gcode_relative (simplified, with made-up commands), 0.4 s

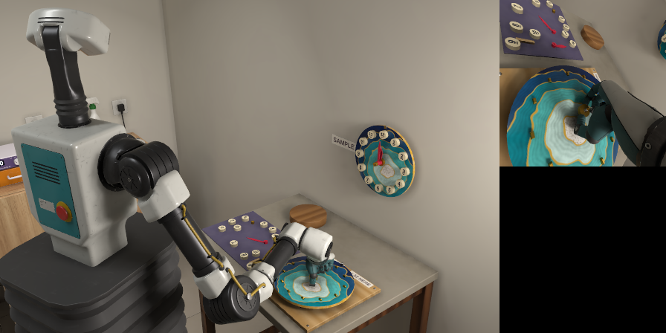R 439 -369 835, -1 1 -100, 95 31 0, 9, tips 17 30 106, 18 63 107, 7 43 68, -10 41 61, -21 40 55. Base. Camera -628 -844 1729, 77 49 -41, 53 -85 -4

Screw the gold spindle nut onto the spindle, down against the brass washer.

G91 G1 X-0.9 Y-1.0 Z-0.1 A-0.1 B0.2 C-41.4 S0.0
M100 (middle) 0.0 0.6 -4.1
M100 (ring) -0.4 0.5 -3.0
M100 (little) -0.6 0.5 -2.7
